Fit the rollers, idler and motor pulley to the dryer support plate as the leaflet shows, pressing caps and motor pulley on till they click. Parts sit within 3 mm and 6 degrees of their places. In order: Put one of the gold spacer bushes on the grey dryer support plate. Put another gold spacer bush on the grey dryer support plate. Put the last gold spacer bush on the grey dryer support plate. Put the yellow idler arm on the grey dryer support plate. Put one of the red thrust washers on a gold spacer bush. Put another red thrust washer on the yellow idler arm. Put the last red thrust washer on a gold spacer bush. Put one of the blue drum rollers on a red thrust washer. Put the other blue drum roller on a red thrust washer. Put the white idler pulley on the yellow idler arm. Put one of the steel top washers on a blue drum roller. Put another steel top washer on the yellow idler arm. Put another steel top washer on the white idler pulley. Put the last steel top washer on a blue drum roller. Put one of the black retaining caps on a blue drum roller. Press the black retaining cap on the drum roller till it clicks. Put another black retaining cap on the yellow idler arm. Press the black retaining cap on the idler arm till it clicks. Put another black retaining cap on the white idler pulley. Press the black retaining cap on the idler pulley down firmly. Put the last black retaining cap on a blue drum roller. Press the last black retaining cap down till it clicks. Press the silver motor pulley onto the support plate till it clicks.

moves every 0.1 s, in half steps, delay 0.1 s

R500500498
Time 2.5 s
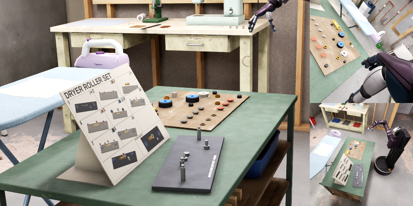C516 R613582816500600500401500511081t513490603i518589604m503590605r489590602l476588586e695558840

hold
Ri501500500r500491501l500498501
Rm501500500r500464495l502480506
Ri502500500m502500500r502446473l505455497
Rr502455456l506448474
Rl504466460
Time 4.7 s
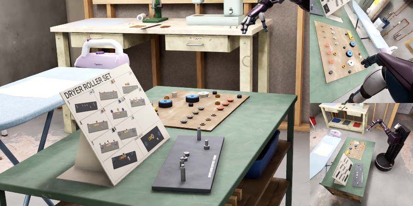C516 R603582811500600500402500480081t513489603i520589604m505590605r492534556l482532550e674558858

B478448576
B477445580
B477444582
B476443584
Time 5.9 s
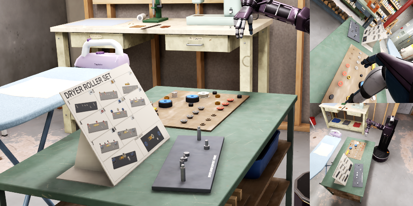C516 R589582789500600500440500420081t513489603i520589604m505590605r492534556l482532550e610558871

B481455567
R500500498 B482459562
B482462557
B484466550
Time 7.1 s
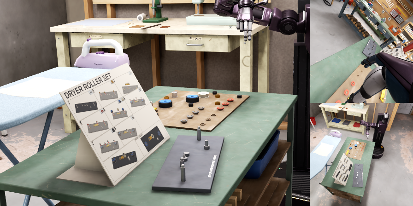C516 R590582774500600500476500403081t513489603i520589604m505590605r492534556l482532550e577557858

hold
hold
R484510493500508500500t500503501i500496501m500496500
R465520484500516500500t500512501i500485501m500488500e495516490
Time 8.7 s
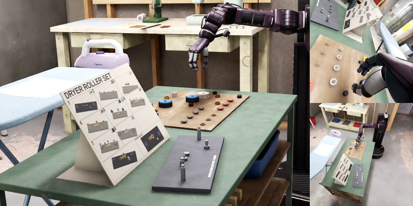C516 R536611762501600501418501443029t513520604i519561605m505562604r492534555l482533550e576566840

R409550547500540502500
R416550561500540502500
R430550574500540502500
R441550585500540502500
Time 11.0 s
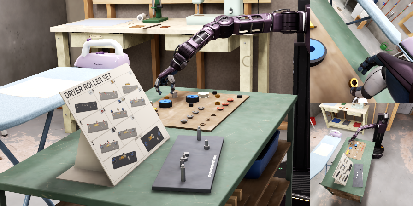C516 R504644802500600500401500515038t513514604i520565605m505565605r492534556l482533550e574580845

R510526507
R508526506
R504518502
R504508500
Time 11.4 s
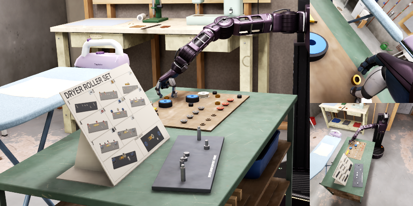C516 R505648803500600500401500515038t513514604i520565605m505565605r492534556l482533550e574582845

hold
hold
hold
R502498500t500505500i500495500m500495500
hold
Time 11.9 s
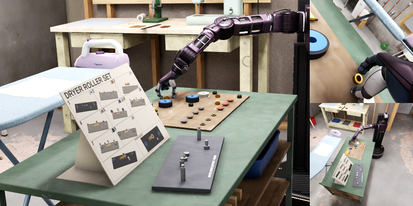C516 R505649803500600500401500515038t513514604i520565605m505565605r492534556l482533550e574582845

Rt500505500i500495500
R502498500t500504500i500495500m500495500
Rt500504500i500495500m500495500
Rt500504500i500495500
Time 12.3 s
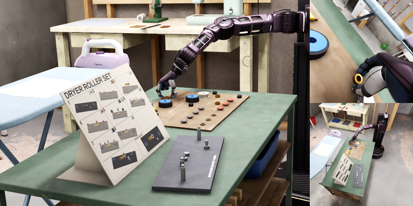C516 R505649802500600500401500515026t513520604i520558605m505558605r492534556l482533550e574582845

Rt500504500i500494500m500495500
Rt500504500i500494500m500495500
Rt500504500i500494500
Rt500499500i500499500m500495500
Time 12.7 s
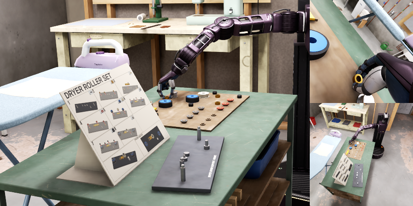C516 R505649802500600500401500515017t513523605i520553606m505553605r492534556l482533550e574582845

Rt500504499i500497499m500499499
Rt500510497i499495498m500497498r500500498l500500499
Rt501515496i499494498m500497498l500500498
R502498500t501511497i499495498r500500497l501500498
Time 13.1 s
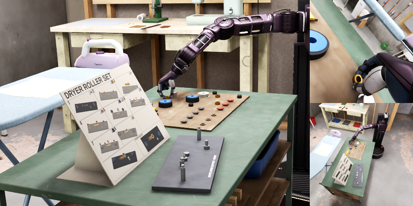C516 R505649802500600500401500515016t512523604i520552606m505552605r492534555l482533550e574582845

R504488498l501500498
R506468494i499494498r500500498l501500498
R513452481500496502500r500500498
R526446457500488500500
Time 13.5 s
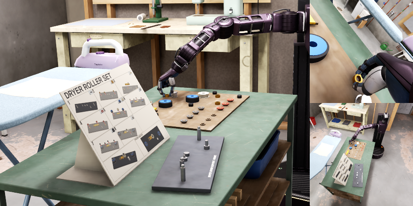C516 R505645801500600500401500515015t513524604i520552605m505552605r492534552l483533547e574581845

R544452436500480500500r500500498l500500498
R560464423500472500500
R573476420500468500500
R583484421500466500500t502509498r500500498l500501498
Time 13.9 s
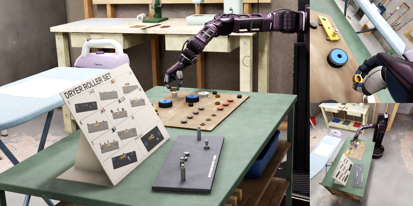C516 R515636788500600500400500499015t513524604i520552605m505552605r492533550l482533545e574578845

R588486425500466500500
R592488435500466500500
R597486441500466498500t501512497i499492498m500496498r500501499l500501499e502486494
R599488448500466498500t501513496m500495498
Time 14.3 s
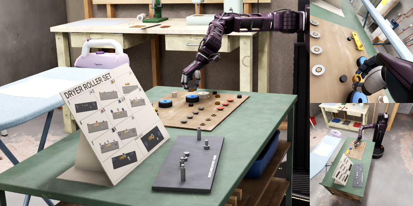C516 R533634773499600500403499474015t513524604i520552605m505551605r492533548l482534544e574576844

R605488450500466498500
R607488456500466500500t501513496r499501499
R608486460500466500500i498491497
R608488466500468498500
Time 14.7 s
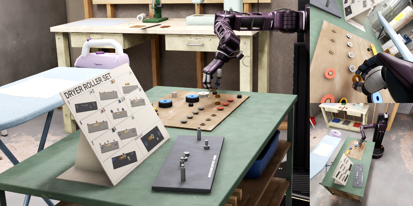C516 R555631762499600500413499451014t513525604i520552606m506551605r492535547l482535543e575574841

R610488470500468498500e505486482
R612488472500466498500e507482476
R612486476500466498500r500501500
R611488480500466500500
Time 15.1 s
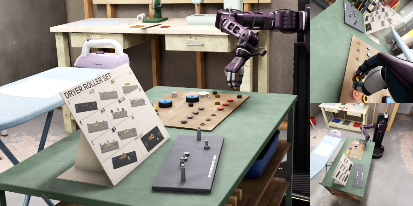C516 R577629756500600500427500432014t513525604i520552606m506551605r491535547l482535543e576572837

R613488482500466500500
R613488484500466498500
R613486486500466498500e516482461
R613488488500466500500e521480455
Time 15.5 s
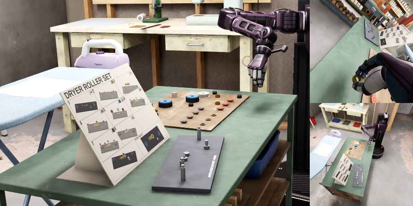C516 R601626752500600500446500416014t513525604i520552606m506551605r491536547l482535543e578570830

R607488490500470500500t501512497i499492498e523486453
R597490493500472498500t502513496i499491497e522486459
R580490495500476498500
R560492497500482500500t502512496i499492497
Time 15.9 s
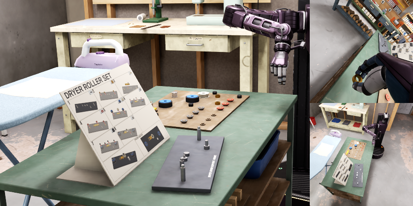C516 R622624750500600500465500406014t513525604i520552606m506551605r491536547l482535543e583566821

R538494500500490500500t501509498i499494498m499497499
R516498501
hold
hold
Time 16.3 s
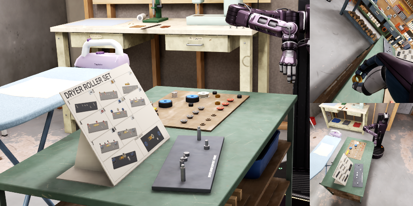C516 R628623749500600500471500404015t513524604i521552606m505551605r491536547l482535543e585565816

hold
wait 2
B501502497
B502505490
B503509483
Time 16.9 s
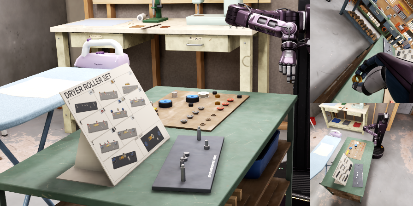C516 R628623750500600500470500405015t513524605i521552606m505551605r491536547l482535543e585565817

B505512476
B506516470
B507519463
B509523456
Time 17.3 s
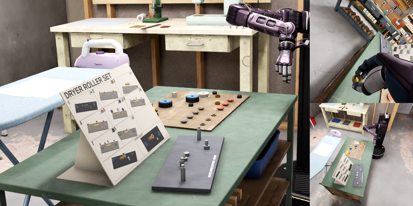C516 R624623752500600500463500407015t513524605i521552606m505551605r491536547l482535543e587565821

B511525451
B512528445
B513531439
B514534434
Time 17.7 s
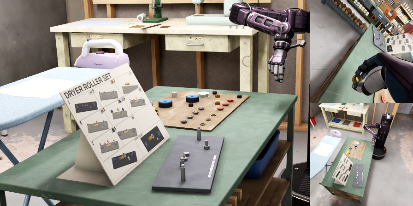C516 R618623756500600500449500414015t513524605i521552606m505551605r491536547l482535543e591565830

B515536430
B516537427
B517539424
Ri498493498m501498500 B518540422
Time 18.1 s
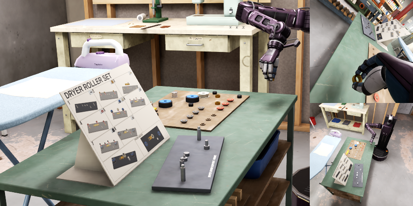C516 R610623764500600500432500427015t513524605i521552606m505551605r491536547l482535543e600565842

B519541419
B519542417
B519543415
B519543415
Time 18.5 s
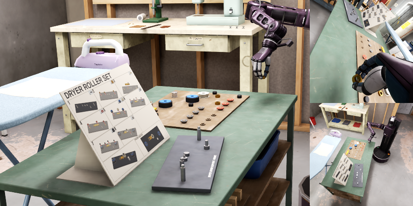C516 R604623775500600500416500446015t513524605i520552606m506551605r491536547l482535543e613565853

B519543416
B519542417
B519542417
B518541420
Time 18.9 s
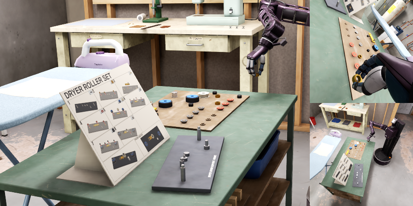C516 R600623788500600500405500469015t513524605i520552606m506551605r491536547l482535543e628565861

B517539423
B517538425
B516536428
B515534432
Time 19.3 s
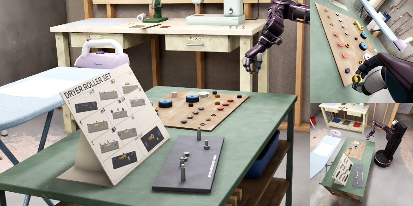C516 R600623800500600500400500492015t513524605i520552606m506551605r491536547l482535543e644565864

B514532438
B513530443
B511527448
B509523454
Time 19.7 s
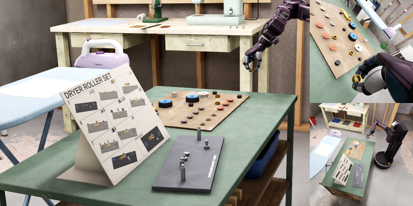C516 R601623809500600500401500510015t513524605i520552606m506551605r491536547l482535543e657565864

B508520460
B507517467
B505514473
B504511480
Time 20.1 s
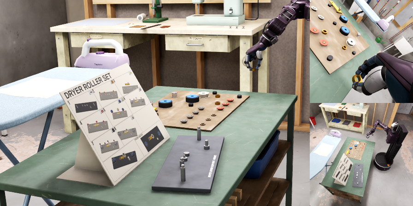C516 R603623815500600500402500521015t513524605i520552606m506551605r491536547l482535543e666565863

B503507487
hold
B501503499
B502508500
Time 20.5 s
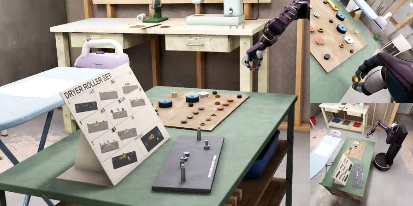C516 R603623816500600500403500525015t513524605i520552606m506551605r491536547l482535543e669565862

B504515500
Ri499493498m499497498 B507522500
B510529500
B512535501
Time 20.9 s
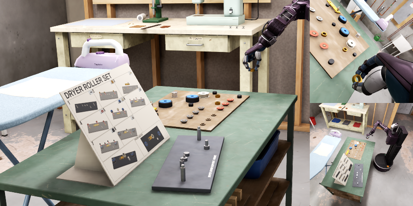C516 R600623809500600500403500525015t513524605i520552606m505551605r491536547l482535543e665565856

B513541501
B515547500
B516552500
B517555500
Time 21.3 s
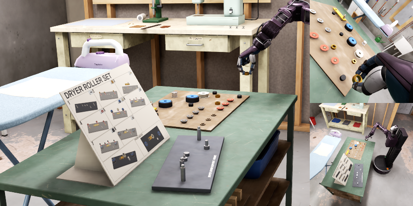C516 R590623792500600500403500525015t513524605i520552606m505551605r491536547l482535543e656565840

B519559501
B521563501
B521565500
B521567500
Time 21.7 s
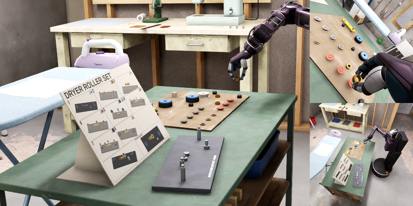C516 R577623768500600500403500524015t513524605i520552606m505551605r491536547l482535543e643565817

B522570500
B522570501
B522569501
B522568501
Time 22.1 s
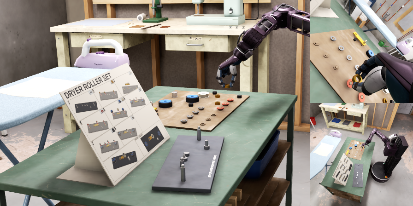C516 R562623739500600500403500524015t513524605i520552606m505551605r491536547l482535543e629565789

B522566500
Rt500510498m500498500 B520563500
B519561500
B518558501
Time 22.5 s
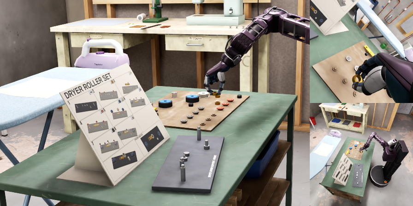C516 R548624714500600500403500524015t513524605i520552606m505551605r491536547l482535543e614565763

B517553501
B516548500
B514542500
B512537500
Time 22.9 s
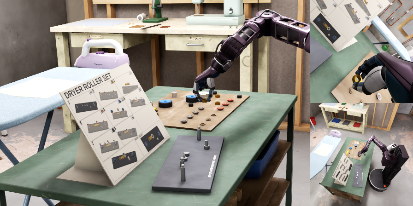C516 R536623692500600500403500524015t512524605i520552606m505552605r491536547l482535543e602565741

B509531500
B507524500
B506517500
B504510500
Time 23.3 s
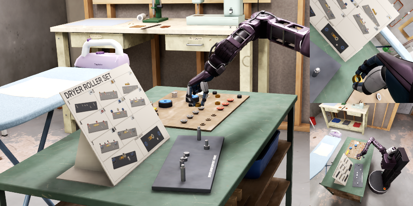C516 R530623681500600500403500524015t512524605i520552606m505552605r491536547l482535543e596565728

hold
hold
R504498496
R501502484500494500500
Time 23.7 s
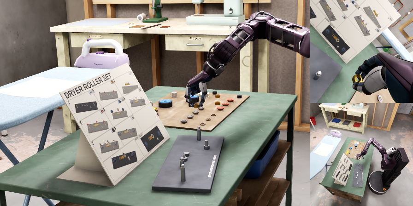C516 R529623680500600500403500524015t512524605i520552606m505552605r491536547l482535543e594565726

R500508466500486500500
R499514450500478500500
R499518440500472500500
R500520436500470500500
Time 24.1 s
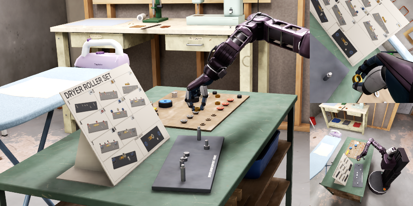C516 R529626672500600500401500513015t512524605i520552606m505552605r491536547l482535543e591566724

R501518440500472500500
R503514452500478500500e479502483
R502510466498484500500e485498485
R501506480t502509497m500497498e492500494
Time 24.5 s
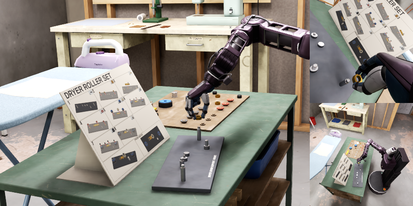C516 R529629661500600500400500494015t512524605i520552606m505552605r491536547l482535543e586567720

R500504492
hold
hold
hold
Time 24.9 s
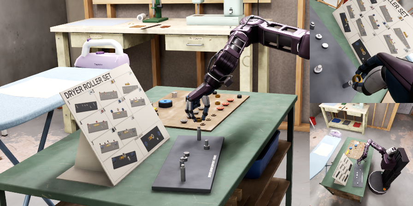C516 R529630660500600500400500492015t513524604i520552606m505551605r491536547l482535543e584567719

R502508500
R502518500
R502518500
R502514500
R502514498
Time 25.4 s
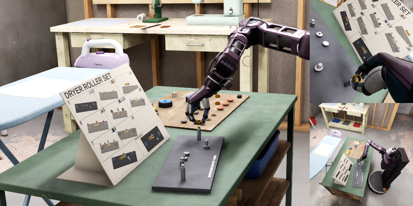C516 R529633660500600500400500492015t513524604i520552606m505551605r491536547l482535543e584569719

R502514498
R500514498
R500516498
R502520498
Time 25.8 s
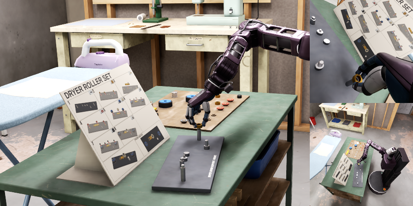C516 R529636660500600500400500492015t513524604i520552606m505551605r491536547l482535543e584571719

R502524498
R502526498
R500526498
R500526498
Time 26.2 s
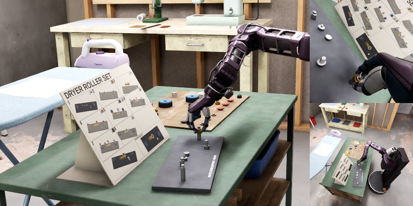C516 R529641660500600500400500492015t513524604i520552606m505551605r491536547l482535543e583575719

R500524498
R502518498
R502512498
hold
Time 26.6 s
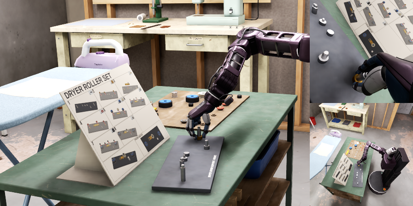C516 R529646660500600500400500492015t513524604i520552606m505551605r491536547l482535543e582578719

hold
Rm501498500
hold
hold
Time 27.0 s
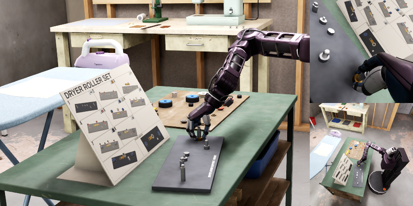C516 R529647660500600500400500492015t513524604i520552606m505551605r491536547l482535543e582579719

Rt500505499i499496499m500499499
Rt500499500i500499500m499500499
Rt500498500i500502500m499502500
R500500498t500496500i500504500m499504500
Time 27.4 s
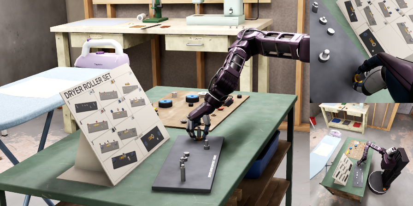C516 R529647660500600500400500492016t513524604i520553606m506552605r491536547l482535543e582579719

Rt500490500i500513499m500511500r500500501l500500501
Rt500490500m500511500r500499504l500499503
Rt500494500r500499503
Ri500502500r500499505l501499504
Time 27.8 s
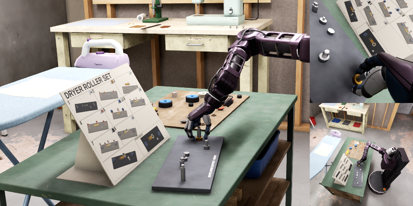C516 R529647660500600500400500492034t513515605i520563605m505561605r491535549l482534544e582579718

Rr500499504l500500503
Rr500499504
R502488498r500500502e502486502
R502470498r500500502l500500501e502474500
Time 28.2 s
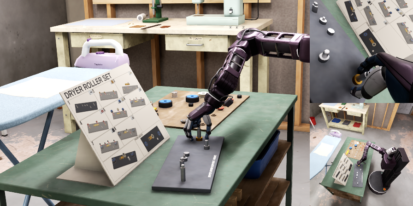C516 R529647660500600500400500492038t513514604i520565605m505564605r491534554l482534548e582579718

R502448504r500500501
R501430516502498500500
R504432540502496500500
R506450572500494500500
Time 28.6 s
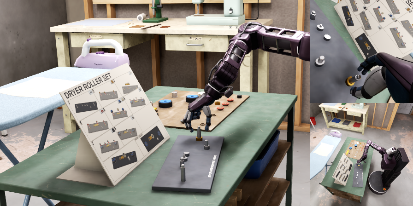C516 R529637662500600500400500492038t513514604i520565605m505564605r492534555l481534549e585572720

R509474597500494500500e581488555
R510490607500494500500e581500549
R512500607500494500500e580508543
R512504607500494500500e578508537
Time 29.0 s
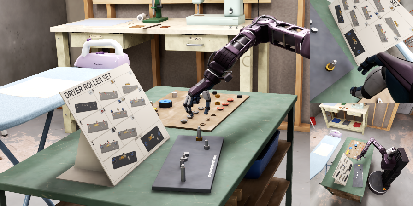C516 R531631680500600500401500488038t513514604i520565605m505564605r492534555l481534549e600569730

R514506607500492500500
R516508607502492500500
R518508607502492500500
R518508607502494500500
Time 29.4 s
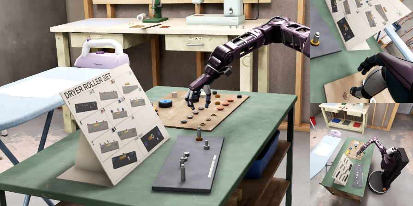C516 R534632703500600499402500482038t513514604i520565605m505564605r492534555l481534549e615572736

R520508607500494500500
R522508605500492500500
R526508606502492500500
R530506604502492500500
